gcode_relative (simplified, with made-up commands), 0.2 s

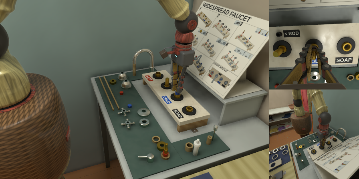R 655 144 106, 0 0 -100, 23 -97 0, 11. Camera 398 -597 599, 8 83 -55, 100 -10 -1

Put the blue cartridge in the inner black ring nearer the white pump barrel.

G91 G1 X-0.1 Y0.3 Z-4.8 A0.0 B0.0 C0.0 S7.7
